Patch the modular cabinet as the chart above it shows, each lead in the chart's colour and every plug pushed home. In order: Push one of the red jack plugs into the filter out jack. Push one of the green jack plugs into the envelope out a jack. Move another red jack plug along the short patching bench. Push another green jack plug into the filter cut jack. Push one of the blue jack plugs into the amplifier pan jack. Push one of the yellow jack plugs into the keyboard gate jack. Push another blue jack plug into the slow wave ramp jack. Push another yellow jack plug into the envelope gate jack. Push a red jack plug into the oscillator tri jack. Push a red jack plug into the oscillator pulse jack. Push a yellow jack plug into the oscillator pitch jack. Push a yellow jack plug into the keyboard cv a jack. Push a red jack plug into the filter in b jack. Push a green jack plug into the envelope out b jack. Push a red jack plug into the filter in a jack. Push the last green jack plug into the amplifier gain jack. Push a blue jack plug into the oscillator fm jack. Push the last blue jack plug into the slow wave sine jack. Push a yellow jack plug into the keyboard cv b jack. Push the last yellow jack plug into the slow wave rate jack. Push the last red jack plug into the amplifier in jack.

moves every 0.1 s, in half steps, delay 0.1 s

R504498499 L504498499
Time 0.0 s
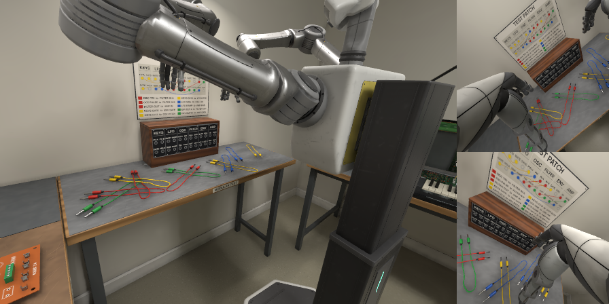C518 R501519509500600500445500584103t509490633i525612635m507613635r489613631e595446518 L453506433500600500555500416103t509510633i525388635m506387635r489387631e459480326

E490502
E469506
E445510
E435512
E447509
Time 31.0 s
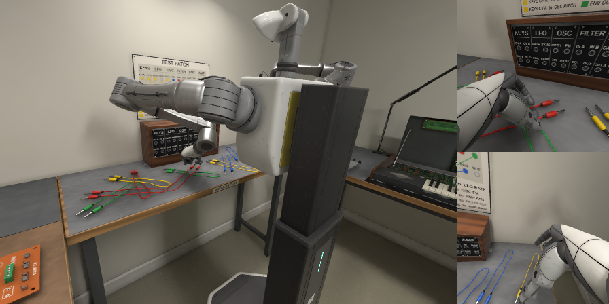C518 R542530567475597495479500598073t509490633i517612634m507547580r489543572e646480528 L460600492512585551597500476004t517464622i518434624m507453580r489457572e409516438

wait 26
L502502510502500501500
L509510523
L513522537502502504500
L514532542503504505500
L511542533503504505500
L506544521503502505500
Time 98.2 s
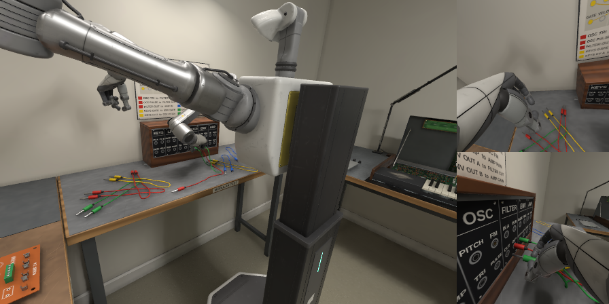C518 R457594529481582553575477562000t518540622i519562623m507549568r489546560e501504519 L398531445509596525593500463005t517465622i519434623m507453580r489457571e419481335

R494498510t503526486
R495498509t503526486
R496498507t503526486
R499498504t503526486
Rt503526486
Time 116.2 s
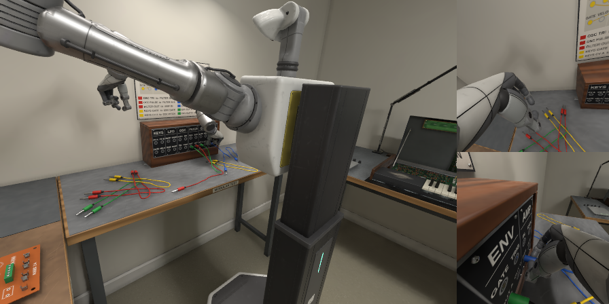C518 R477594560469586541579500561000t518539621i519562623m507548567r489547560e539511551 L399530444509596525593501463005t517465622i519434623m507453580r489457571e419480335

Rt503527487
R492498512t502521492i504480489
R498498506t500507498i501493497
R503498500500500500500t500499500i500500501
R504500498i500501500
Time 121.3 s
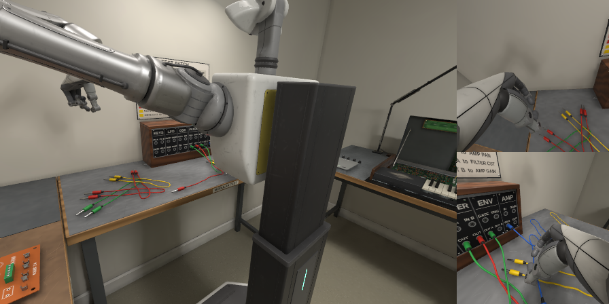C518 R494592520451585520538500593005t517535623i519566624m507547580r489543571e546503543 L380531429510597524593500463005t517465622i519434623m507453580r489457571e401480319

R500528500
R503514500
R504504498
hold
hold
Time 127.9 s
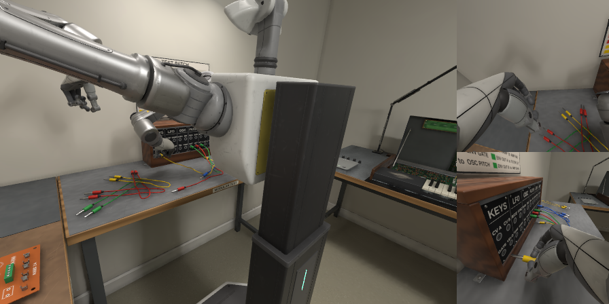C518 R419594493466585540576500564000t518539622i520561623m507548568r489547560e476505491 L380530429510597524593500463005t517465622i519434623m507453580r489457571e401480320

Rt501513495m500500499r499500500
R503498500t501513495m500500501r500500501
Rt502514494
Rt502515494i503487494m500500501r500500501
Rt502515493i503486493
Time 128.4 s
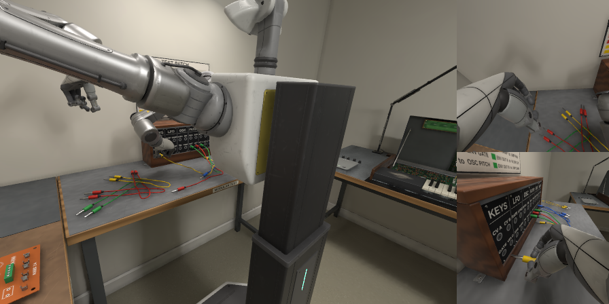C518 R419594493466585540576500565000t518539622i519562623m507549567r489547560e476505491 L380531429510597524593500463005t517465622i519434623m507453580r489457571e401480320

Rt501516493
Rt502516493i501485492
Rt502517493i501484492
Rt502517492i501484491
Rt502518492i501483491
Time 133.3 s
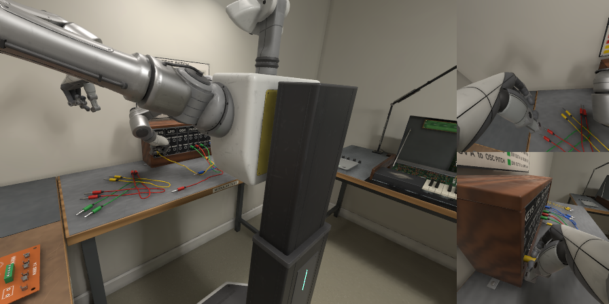C518 R411594503471588537578500563000t518539622i519561623m507549567r489547560e475510490 L380530428510597524593500463005t517465622i519434623m507453580r489457571e400480320

R498498506t500507498i501493497
R503498500500500500500t500499500i500500501
R503498497i500501500
R503496497t500499500
R505488494t500499500i500501499
R511478491t500498500
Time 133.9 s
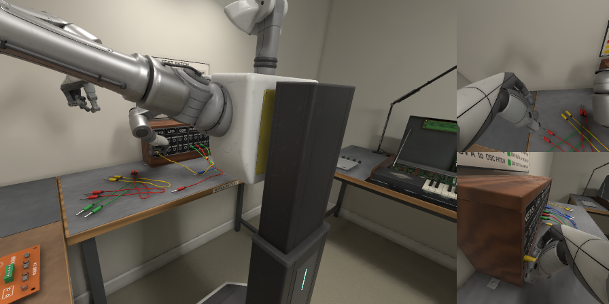C518 R410594503471588537578499563002t518538622i519564623m507549567r489547560e475509490 L379531429510597524593500463005t517465622i519434623m507453580r489457571e400480320

R524464484
R538454478500498500500i500502500m500499505r500498504
R561448476500482500500i500502501m500498508r500499505
R582450479500464500500m500499509r500499506
R594458487502450501500m500499507r500499506
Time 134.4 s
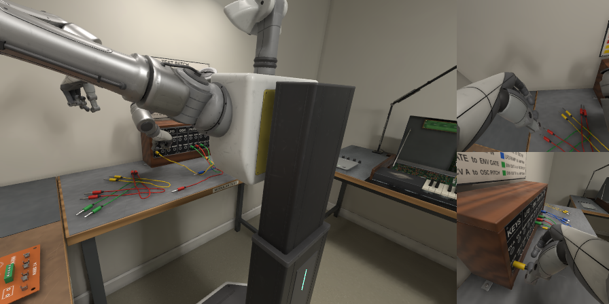C518 R417585498469588535574500567004t517536622i519565623m507548572r489546563e478498495 L379531429510597524593500463005t517465622i519434623m507453580r489457571e401480320

R596470494502444501500m500500505
R592482498500440500500r501498504
R585490503500438500500
R580498506500438500500m500500501
R578502507502438501500r500500501
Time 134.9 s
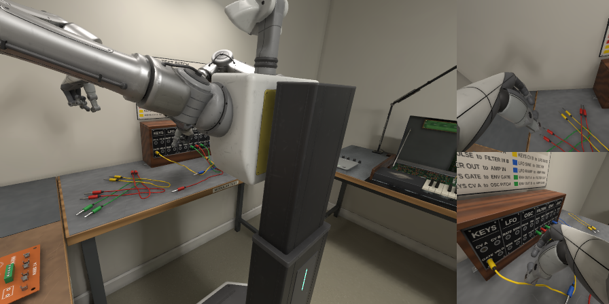C518 R440578496453587516532500595004t517536622i519566624m507547579r489544570e495478510 L380530429510597524593500463005t517465622i519434623m507453580r489457571e401480320

R577508509500440503500
R576510510499440502500
R576516510499440502500
R576522510499440502500
R573530511499442502500e615524569
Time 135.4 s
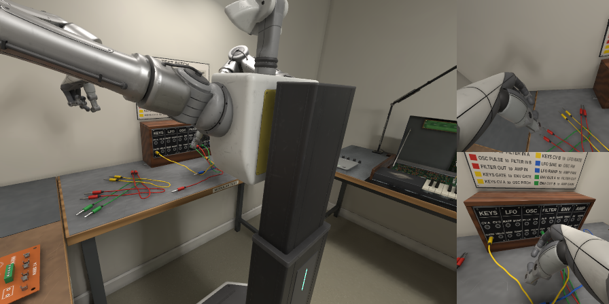C518 R459580497450586488477500597004t517536622i519566624m507547580r489544571e515472524 L380530429510597524593500463005t517465622i519434623m507453580r489457571e401480320

R570536508499444502500e658564587
R563546507497450503500e708624597
R555556510497456503500e715652573
R540556511500470503500e660630539
R523548507500484503500e587594513
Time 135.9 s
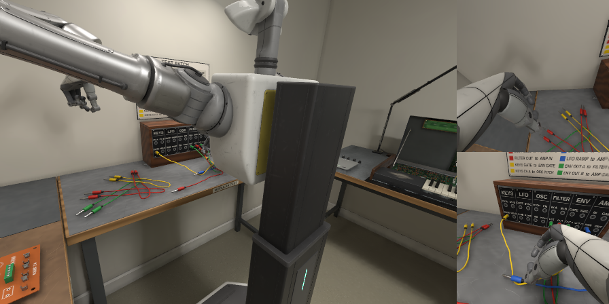C518 R475591497461585465435501576004t517536622i519566624m507547580r489544571e557493543 L380530429510597524593500463005t517465622i519434623m507453580r489457571e401480319

R506532500e541562504
R497520497e521540503
R498508499e510524501
Re500508500
hold
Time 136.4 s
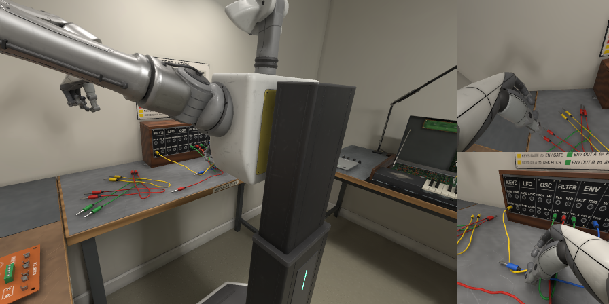C518 R478599498463585463429500571004t517536622i519566624m507547580r489544571e570509545 L379530429510597524593500463005t517465622i519434623m507453580r489457571e401480319

hold
R494504489e493524502
R482510479e490546502
R474520469499504502500e483570501
R471530464499506502500e480592496
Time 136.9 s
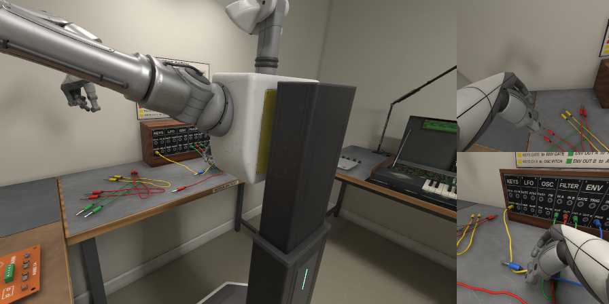C518 R476600496463585463430500571004t517536622i519566624m507547580r489544571e569513545 L380530429510597524593500463005t517465622i519434623m507453580r489457571e401480319

R475540468e484594491
R483544477500504503500e495588488
R492536485e508574485
R497528492e517560486
R501518498500500500500e518540489
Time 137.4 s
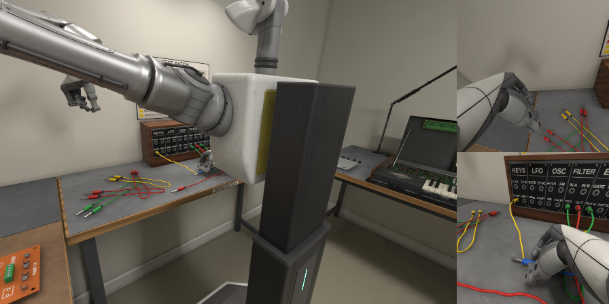C518 R470610489460584464432500574004t517536622i519566624m507547580r489544571e567535543 L380531429510597524593500463005t517465622i519434623m507453580r489457571e401480319

R503510500e512524492
R503504500t500499500
Rt500499501
hold
hold
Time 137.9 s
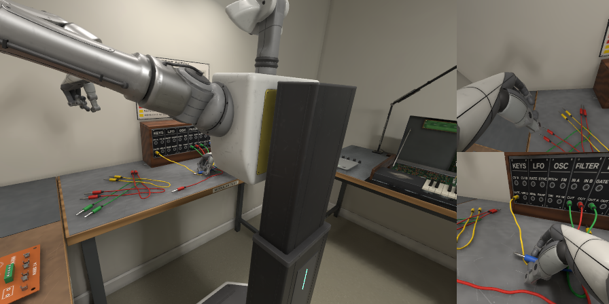C518 R470613489461584464432500574004t517536621i519566624m507547580r489544571e570540541 L380530429510597524593500463005t517465622i519434623m507453580r489457571e401480319

Rt500498502
hold
R503502503t500501501i500497500
R503504505t500504500i500495500
R505504507
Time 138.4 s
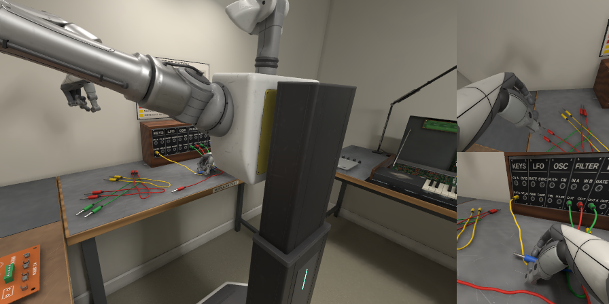C518 R470612489461584464432500574003t517536622i519566624m507547580r489544571e570540541 L380530429510597524593500463005t517465622i519434623m507453580r489457571e401480320

Rt501505499i501495498
R503500505t502516494i503485491m500500497r500500497
R502496507t503526489i505476485
R502490507t503529486i505475483m500500496r500500497
R503486503t503528487m500500497r500500497
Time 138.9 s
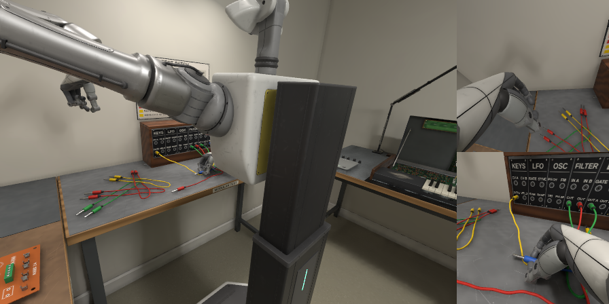C518 R470612489461584464432500574000t518538622i519561623m507547578r489544569e570540542 L380531429510597524593500463005t517465622i519434623m507453580r489457571e401480320

R504480498t503527487m500500497r500500497
R503472497t503527487m500500497r500500497
R501464498t503527487i505475484m500500497r500500497
R501460498t503527487m500500497r500501497
R503464500t503527487m500500497r500501497
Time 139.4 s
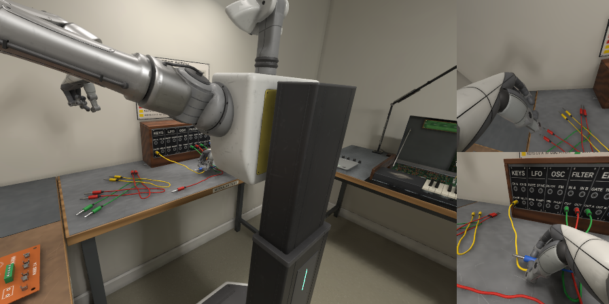C518 R470606490460584464432500574000t518539622i520561623m507547573r489544565e570536543 L380530429510597524593500463005t517465622i519434623m507453580r489457571e401480319

R503470500t503527487m500500497
R503482500t503527487m500501497r500501498
Rt503527487
Rt503527487r499501499
Rt503527487m500501499r499501499
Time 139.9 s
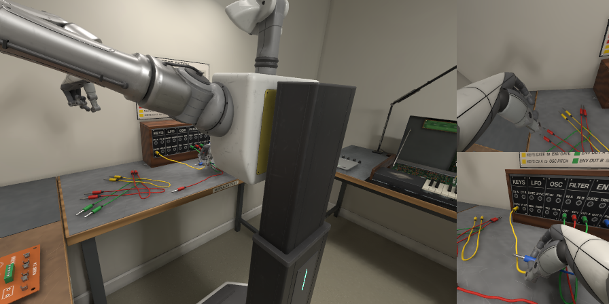C518 R470600490460584464432500574000t518539622i519561623m507548568r489545561e570531543 L380530429510597524593500463005t517465622i519434623m507453580r489457571e401480319

Rt503527487
R501496498t503527487
R501490498t503527487
R501484498499504502500t503527487
R504478498497510503500t503527487
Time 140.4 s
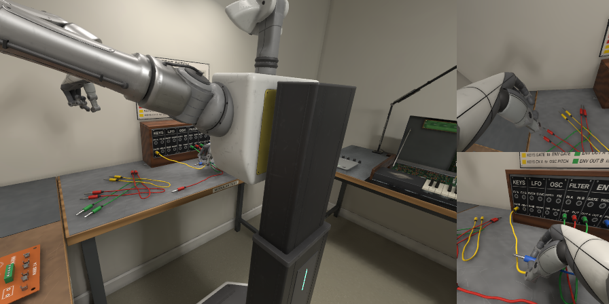C518 R470600490460584464432500574000t518539622i519561623m507549568r488546560e570531543 L380530429510597524593500463005t517465622i519434623m507453580r489457571e401480319

R504470498495520506500t503527487
R501462498495528509500t503527487
R497458497492536512500t503527487e480526496
R493454499492544515500t503527487
R487456502494550513500t503527487
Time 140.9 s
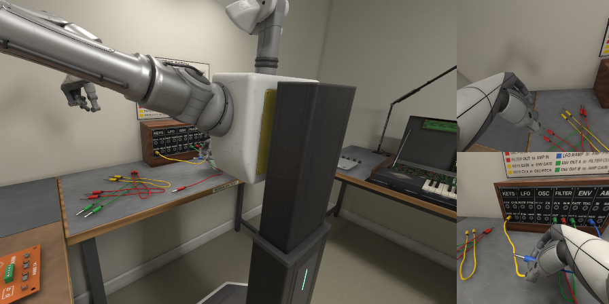C518 R469592490449580469448500585000t518539622i519561623m507549568r488546560e569534543 L380530429510597524593500463005t517465622i519434623m507453580r489457571e401480319

R479462503497552513500t503527487
R472472505498552511500t503527487
R468482506499554510500t503527487e386534475
R469490508500550506500t503527487e382508477
R472494508502542501500t503527487e397492479
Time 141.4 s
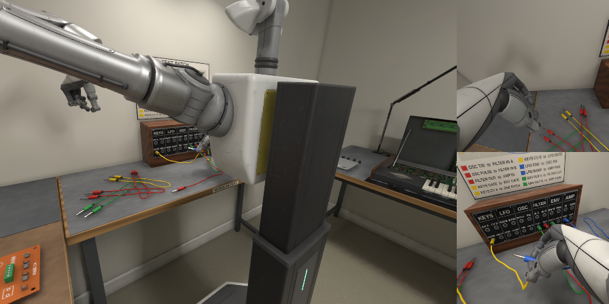C518 R463583492432573493491501600000t518539622i519561623m507549568r488546560e550546539 L380530429510597524593500463005t517465622i519434623m507453580r489457571e401480320

R476500503498534499500t503527487e404464485
R478502504500532497500t503527487e377392486
R477506512501540496500t503527487e356356470
R469506521501548493500t503527487e368376451
R464508519498554490500t503527487e397426447
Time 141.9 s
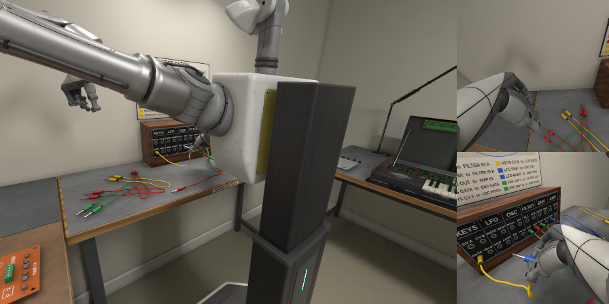C518 R456583495433572516525501597000t518539622i519561623m507549568r488546560e520529534 L380530429510597524593500463005t517465622i519434623m507453580r489457571e401480319

R463512521495554488500t503527487e421458450
R465518525492552488500t503527487e442480457
R464520529492550488500t503527487e449484458
R464522529491542489500t503527487e458488463
R464522529488532489500t503527487e470486474
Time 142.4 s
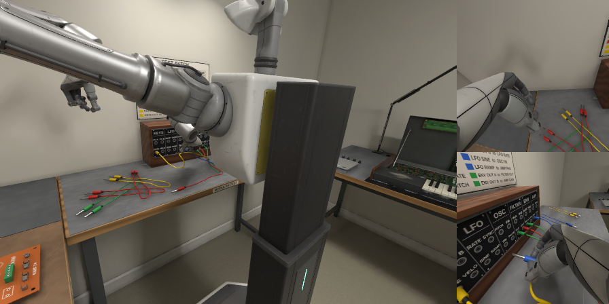C518 R447588503454579541566500575000t518539622i519561623m507549568r488546560e500517522 L380530429510597524593500463005t517465622i519434623m507453580r489457571e401480320

R469520529489516491500t503527487e480484483
R476514527492504493500t503527487e486478488
R487510518495500496500t503527487e488480492
R495504509t503527487e491488495
Rt503527487e494496498
